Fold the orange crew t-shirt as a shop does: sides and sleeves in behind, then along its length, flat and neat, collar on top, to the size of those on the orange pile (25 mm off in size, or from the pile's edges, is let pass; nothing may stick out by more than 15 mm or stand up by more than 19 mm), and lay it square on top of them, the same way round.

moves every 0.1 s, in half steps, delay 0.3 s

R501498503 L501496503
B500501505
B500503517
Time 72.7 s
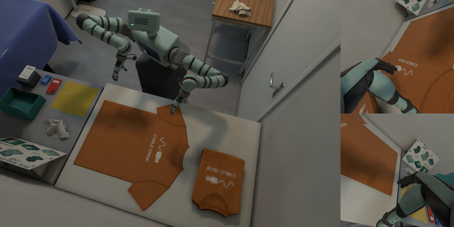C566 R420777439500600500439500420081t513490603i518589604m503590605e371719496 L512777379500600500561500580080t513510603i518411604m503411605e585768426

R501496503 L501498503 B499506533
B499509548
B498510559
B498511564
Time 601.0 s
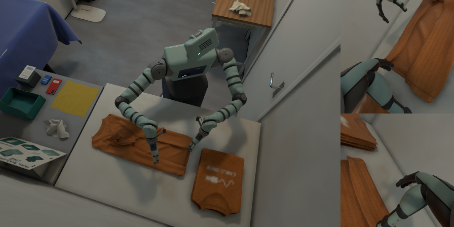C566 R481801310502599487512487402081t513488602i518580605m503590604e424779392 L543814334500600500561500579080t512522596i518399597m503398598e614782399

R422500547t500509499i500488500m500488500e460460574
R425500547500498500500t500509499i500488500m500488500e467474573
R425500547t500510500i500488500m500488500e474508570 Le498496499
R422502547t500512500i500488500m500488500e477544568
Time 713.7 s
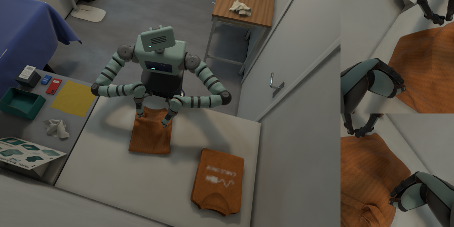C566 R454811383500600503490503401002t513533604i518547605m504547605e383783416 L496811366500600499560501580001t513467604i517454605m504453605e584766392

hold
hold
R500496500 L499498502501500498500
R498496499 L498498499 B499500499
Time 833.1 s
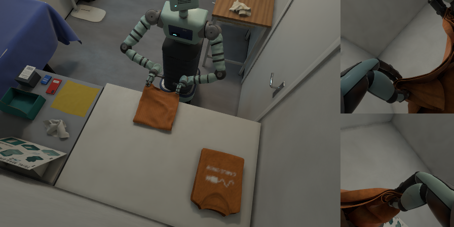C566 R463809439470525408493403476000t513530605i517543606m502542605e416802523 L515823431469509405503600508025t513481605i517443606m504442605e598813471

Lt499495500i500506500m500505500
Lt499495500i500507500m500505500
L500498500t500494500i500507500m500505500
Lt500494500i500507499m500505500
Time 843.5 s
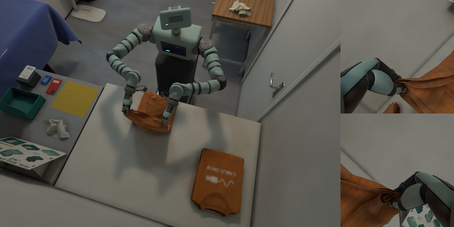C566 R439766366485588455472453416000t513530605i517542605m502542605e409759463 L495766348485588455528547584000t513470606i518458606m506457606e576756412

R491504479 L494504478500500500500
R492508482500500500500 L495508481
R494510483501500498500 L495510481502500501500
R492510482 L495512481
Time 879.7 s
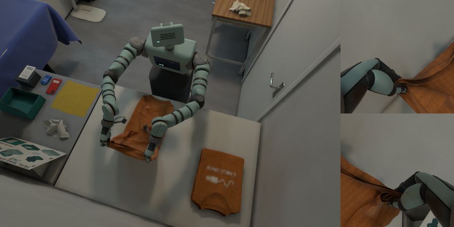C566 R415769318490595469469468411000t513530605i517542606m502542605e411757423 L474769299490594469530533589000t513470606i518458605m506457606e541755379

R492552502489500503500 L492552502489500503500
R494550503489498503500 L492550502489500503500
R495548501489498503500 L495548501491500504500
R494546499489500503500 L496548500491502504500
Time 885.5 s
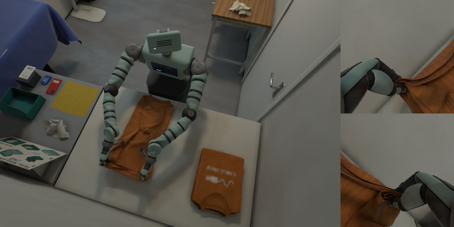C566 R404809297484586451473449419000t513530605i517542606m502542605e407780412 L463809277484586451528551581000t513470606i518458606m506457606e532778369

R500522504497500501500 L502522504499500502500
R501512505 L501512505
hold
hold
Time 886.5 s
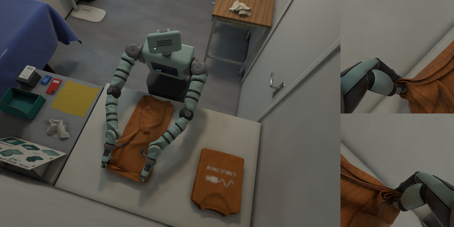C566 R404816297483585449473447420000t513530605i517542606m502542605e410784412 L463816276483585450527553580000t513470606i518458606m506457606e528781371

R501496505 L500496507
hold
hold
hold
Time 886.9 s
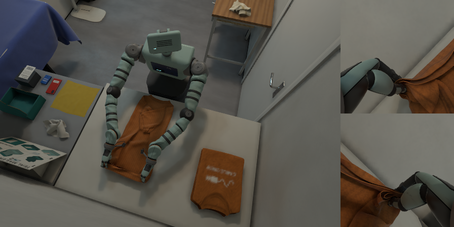C566 R404816297483585449473447420000t513530605i517542606m502542605e410784412 L463816277483585450527553580000t513470606i518458606m506457606e529782371

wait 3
Lt503470486
L502496504498500499500t502479491i499510495m498504497
L500494500497500501500t500500498i500491501m498489500
L499490497495500501500t500517499i500479501m499481500
L500484496492500502500t500521499i499476500m499477500
L502482497492500502500t500520500i500480499
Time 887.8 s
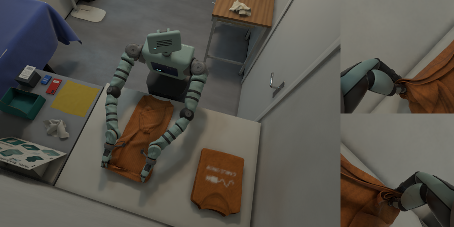C566 R404816297483585449473447420000t513530605i517542606m502542605e410784412 L463816277483585450527553580000t513470606i518458606m506457606e529782371

L503482499492500502500t500510500i500490499
L503480499492500502500t500503500i500497499
L504476500492500502500
L503470502494500503500
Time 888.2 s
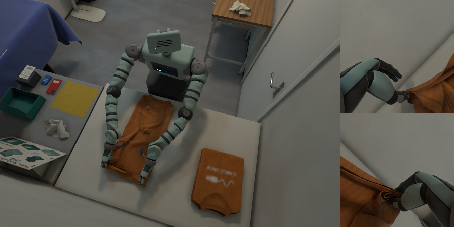C566 R404816297483585449473447420000t513530605i517542606m502542605e410784412 L462814274482582445527557577039t513487605i518435606m504434606e526781372

L503466502494500503500
L505462503494500503500
L508458502
L511456504500500500500e511476493
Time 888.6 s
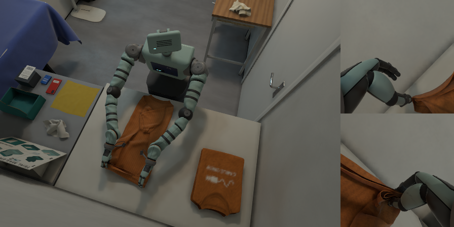C566 R404816297483585449473447420000t513530605i517542606m502542605e410784412 L462809273480578441526562574045t513490605i518432605m504431605e527780371

L516458509504500498500
L516462516509500496500
L518466517514500496500
L520468518514500496500
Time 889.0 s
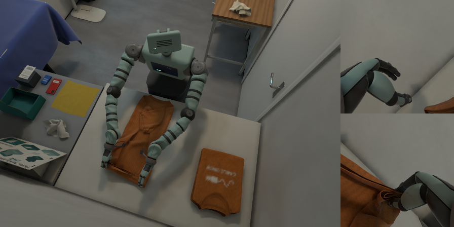C566 R404816297483585449473447420000t513530605i517542606m502542605e410784412 L463801272480577439525564573045t513490605i518432605m504431605e531777369

L523472525514500496500
L526476531515500495500
L529480533515500495500
L529480533516502496500
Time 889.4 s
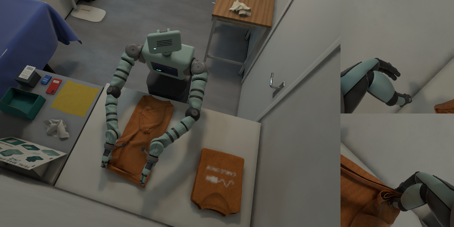C566 R404816297483585449473447420000t513530605i517542606m502542605e410784412 L467794275482582446526557578045t513490605i518432605m504431605e538772367

L529478533517502494500
L529478533517500494500
L528478535516498496500e524476498
L527480534516500496500e522478499
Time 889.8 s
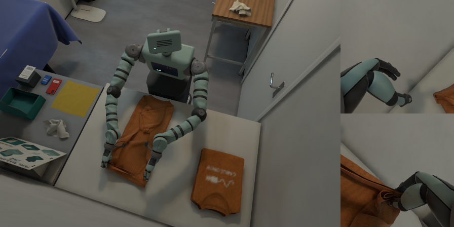C566 R404816297483585449473447420000t513530605i517542606m502542605e410784412 L472791281485587454528549583045t513490605i518432605m504431605e547770366

L528482535517500494500
L527486537520500493500
L527488537523500492500
L529488538523500492500
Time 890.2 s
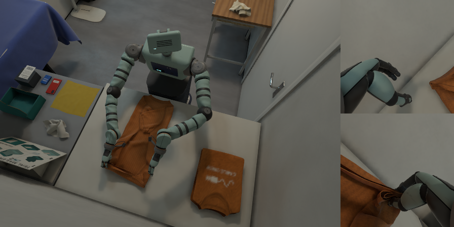C566 R404816297483585449473447420000t513530605i517542606m502542605e410784412 L479786289488593466530536588045t513490605i518432605m504431605e554765366

L526488538522500494500
L526488536520500493500
L518492522
L505496507505500499500
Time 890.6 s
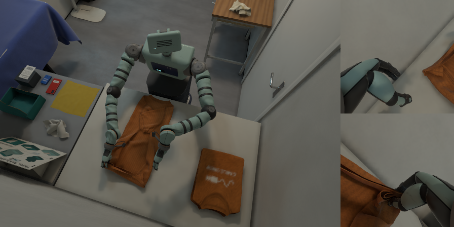C566 R404816297483585449473447420000t513530605i517542606m502542605e410784412 L486785297494598481532520593045t513490605i518432605m504431605e559762366

hold
hold
hold
hold
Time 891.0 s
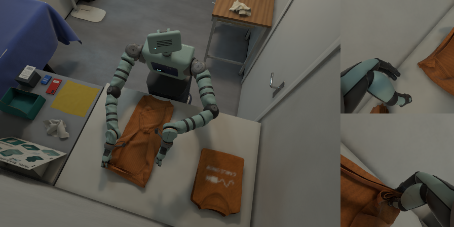C566 R404816297483585449473447420000t513530605i517542606m502542605e410784412 L490784302497599490533510594045t513490605i518432605m504431605e561760366

L499496502
hold
hold
hold
R500496504500502500500
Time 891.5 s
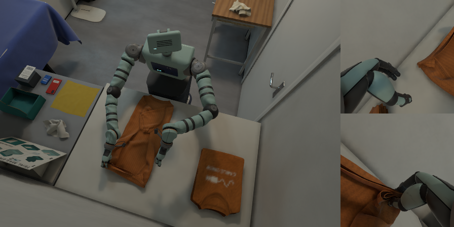C566 R404816297483585449473447420000t513530605i517542606m502542605e410784412 L489784302497600491533510594045t513490605i518432605m504431605e561760366

R498496503t502521491i499488495m502497498
R497496501496500502500t500503498i500505500m501509501
R497496498491500504500t500485500i500520501m500522501
R498494496488500505500t500480499i500523500m501524500
R498492496486500504500t500479500i500523499m501519500
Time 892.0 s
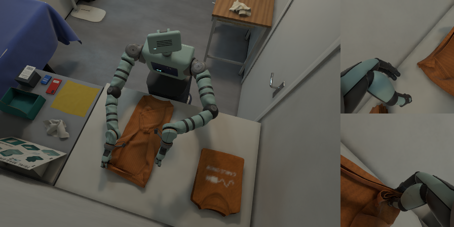C566 R404816296483584449472446420000t513530605i518543606m502543605e410784412 L489784302497600491533510594045t513490605i518432605m504431605e561760366

R499488497488500505500t500489500i500511499m501509500
R500482500488500505500t500496500m500503500
R500474500489500503500
R498468499489500503500t500501500
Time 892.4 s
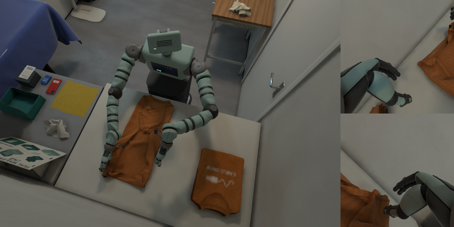C566 R403815294480579442474439425042t513512604i518567606m503567605e412785411 L489784302497600491533510594045t513490605i518432605m504431605e561760366

R497464498486500504500
R497460498486500504500
R496450500e500478496
R494444506e488470497
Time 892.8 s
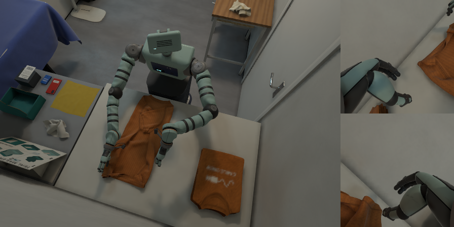C566 R403810293478573436476432430046t513510605i518568605m503568605e412785411 L489784302497600491533510594045t513490605i518432605m504431605e561760366

R489450519505502499500
R487460531515502495500
R487466534519500495500
R487468534519498495500 L499496502
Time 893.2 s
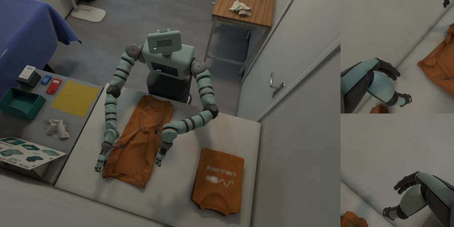C566 R401800292477571433477429433045t513511605i518568605m503569605e410782411 L489784302497600491533510594045t513490605i518432605m504431605e561760366

R489472544520498493500
R490476554520500493500
R489480559518500492500
R488480560518500492500
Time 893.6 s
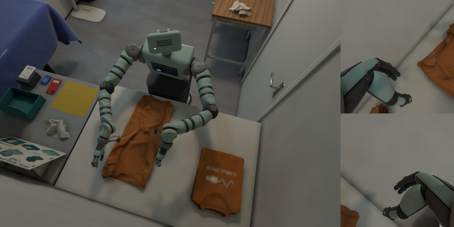C566 R398793299480580443474440424045t513511605i518568605m503569605e401777415 L489784302497600491533510594045t513490605i518432605m504431605e561760366

R488478558520500493500
R489478556520500493500e471474523
R490480557519500495500e473472524
R490480557519500495500
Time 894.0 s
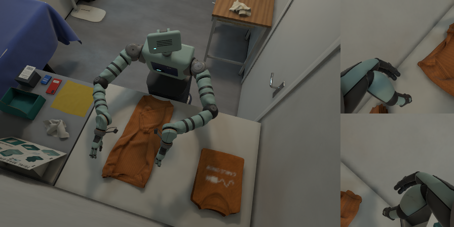C566 R396790311484587453472450418045t513511605i518568605m503569605e390774422 L489784302497600491533510594045t513490605i518432605m504431605e561760366

R492482553520500493500
R494488550517500494500
R498490547515500495500
R498490547517500494500
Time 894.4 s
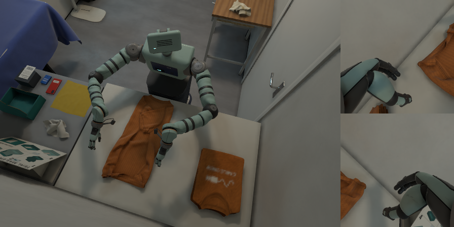C566 R394786325488594468470466411045t513511605i518568605m503569605e383768429 L489784302497600491533510594045t513490605i518432605m504431605e560760366

R498490547517500494500
R498490547516502493500
R498490547516502493500
R497490545515500495500
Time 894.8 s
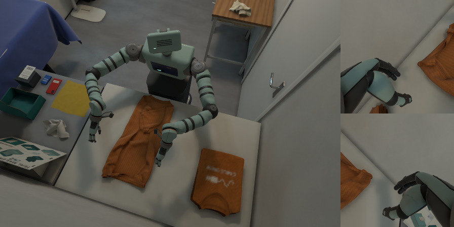C566 R394785335492598480469478407045t513511605i518568605m503569605e379765434 L489784302497600491533510594045t513490605i518432605m504431605e560760366

R498492527510500499500
hold
hold
hold
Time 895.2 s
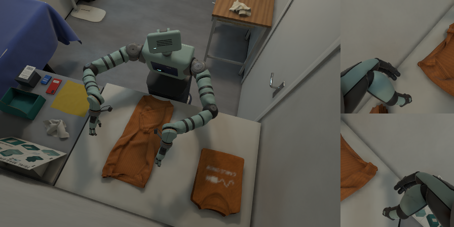C566 R393784345496599490468489406045t513511605i518568605m503569605e375762439 L489784302497600491533510594045t513490605i518432605m504431605e560760366

R501496503
R501496503
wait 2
B499500500
B491499502
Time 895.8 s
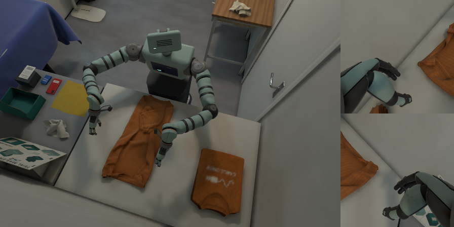C566 R393783345496599491468490406045t513511605i518568605m503569605e375761439 L489784302497600491533510594045t513490605i518432605m504431605e560760366

B476496505
R504490509498500499500 B462494507
B455493508
R502490513 B454493509
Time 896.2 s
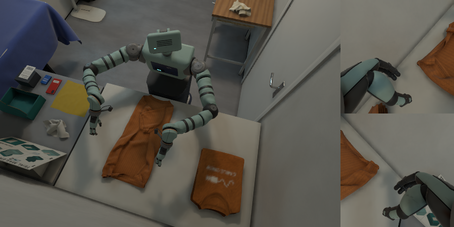C566 R394785346496600492468491406045t513511605i518568605m503569605e376761440 L490785303497600491532509594045t513490605i518432605m504431605e561760368

B462495508
B476497505
hold
hold
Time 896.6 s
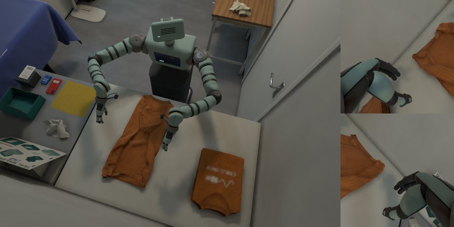C566 R401782366497599490471489405045t513511605i518568605m503569605e380761455 L499782325497599490530511595045t513490605i518432605m504431605e567759388

hold
hold
hold
hold
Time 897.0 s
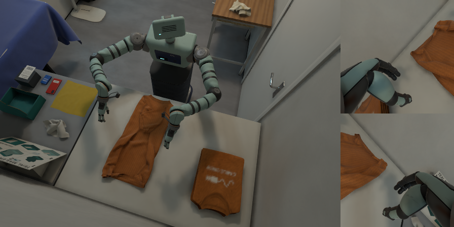C566 R402784366497600491471490405045t513511605i518568605m503569605e382762459 L500784327497600491529510595045t513490605i518432605m504431605e568760394

hold
hold
hold
hold
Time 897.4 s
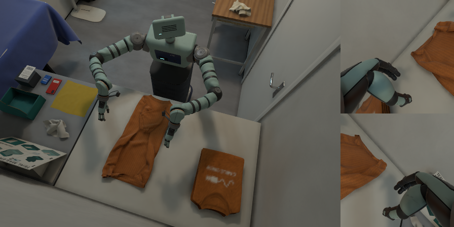C566 R403783368497599490471490405045t513511605i518568605m503569605e381761460 L500783328497599490529510595045t513490605i518432605m504431605e569760394

R518508513t500504500i500496500m500495500 L497508521t500495500i500505500m500505500
R535522520497500501500t500505500i500495500 L490522538497500501500t500494500
R541526521i500495500m500495500 L488528541i500505500m500505500
R541526521t500504500i500494500m500495500 L489526540t500495500i500505500m500505500
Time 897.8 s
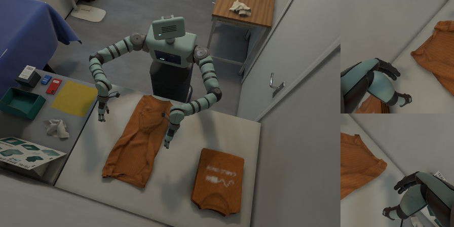C566 R402784367497600491471490405045t513511605i518568605m503569605e381761460 L500784327497600491529510595045t513490605i518432605m504431605e569760394

R539528520497500501500t500504500i500494500m500495500 L489528540499498502500t500496500i500505500m500505500
R539526520t500504500i500494500m500495500 L489526540497498501500t500496500i500504500m500505500
R541524521t500504500i500494500m500495500 L488526541t500496500i500504500m500505500
R541526521498498499500t500505500i500494500m500495500 L488526541499500502500t500495500i500504500m500505500
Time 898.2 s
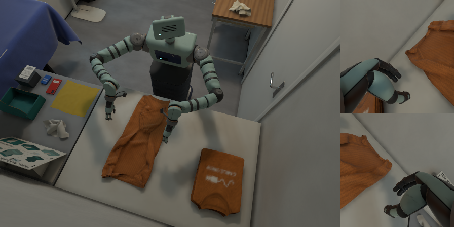C566 R412791371496599489471488405033t513516605i518562606m503562605e381764461 L497791336497599489529512595032t513483605i518439605m504438605e572763395

R541528521t499505500i500494500m500495500 L488526541t500495500i500504500m500505500
R541526521497500501500t499505500i500494500m500495500 L488526541497500501500t500495500i500504500m500505500
R539526520t500505500i500494500m500494500 L487526539t500495500i500504500m500505500
R539528520t500505500i500494500m500494500 L489528540t500495500i500504500m500505500
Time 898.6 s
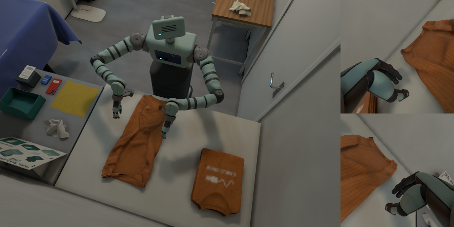C566 R420797375496599487472486405022t513521605i518554606m503556605e381767461 L494797345496599487528514595022t513479605i518444605m504444605e574766395

R535528520t500505500i500494500m500494500 L494528538500500500500t500495500i500505500m500506500
R530526520t500505500i500493500m500494500 L501526535t500495500i500505500m500506500
R528526519t500506500m500494500 L502528533t500495500i500505500m500506500
R527528520t500506500 L502528533t500494500i500505500m500505500
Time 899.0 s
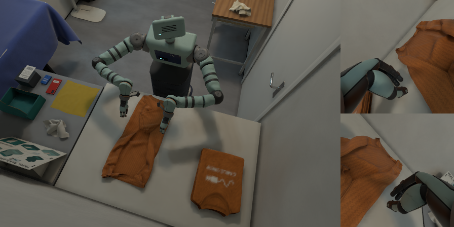C566 R428803379496599486472485405011t513526605i518548606m503550606e382771459 L492803352496599486528515595012t513474605i518448605m504449606e574769395

R526528519t500506500 L502526533t500494500i500505500
R527528520t500503499i500499500m500498499 L503528534i500504500m500501499
R526528519t500505498i500498499m500498499 L503528534t500492497i500505498m500503498
R525528517i500498499 L503530532t501487495i499509497m500505498
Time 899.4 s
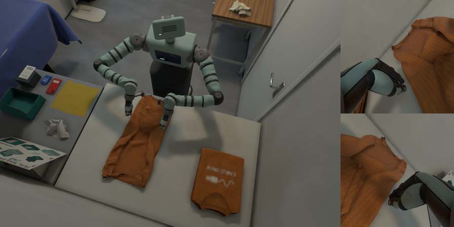C566 R435811383496599486472485405000t513532605i518541605m503543606e384775458 L492811360496599485528515595000t513467605i518454606m504457606e575773396

R516534512t501505498i499497499 L501536519t501485494i499510496m500505498
R506540506 L500540507t501492497i499505498m500502499
R501526503 L501524503t501497499i500503499m500501500
Lt500498499i500502499m500501500
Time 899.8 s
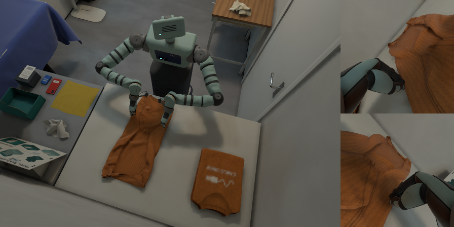C566 R440818387496599486472485405000t512534604i518542605m503541605e386779456 L492818367496599485528515595000t513463604i518456606m504459605e576777397

Ri500497499 Lm500501500
L501496503
hold
R500500500497500501500 L499500502
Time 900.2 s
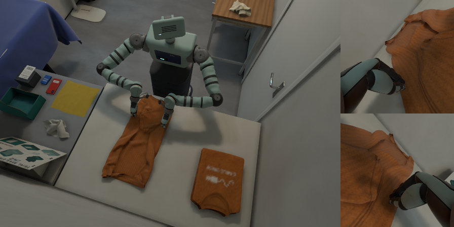C566 R440823387496599486472486405000t512534604i517542605m503541605e386783457 L492823367496599486528515595000t512464604i518456606m503459605e576781398

R502510501 L496510502e494502499
R503518502 L496518502
R502516501 L498516503
R502512501 L501512503t501495498i500503499m500502499
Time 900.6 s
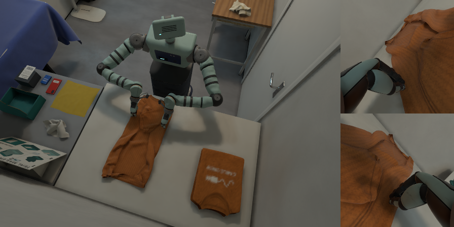C566 R440823387495599485472484405000t512534604i518542605m503541605e386783457 L492823367496599486528515595000t512464604i518456605m503459605e576781398

Rt501510497i499490496m500496499 Lt502486494i499509496m501505497
R501500503t502518493i498484493m501493497 L501500503t503478490i499515493m501508496
Rt503524489i497481491m501492496 Lt503477489i498516492m501508496
hold
